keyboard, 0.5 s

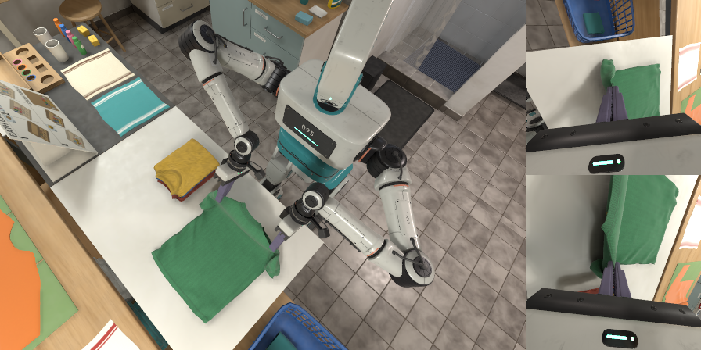R -95 879 334, -35 87 -35, -61 -50 -62, 3. L 95 870 165, -35 86 -36, -63 -50 -59, 2. Base. Camera 980, 6 90 44, 100 -7 0

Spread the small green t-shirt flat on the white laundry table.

R> d35 f45 w36 i7 l6 z3 L> d38 f49 w37 i7 l6
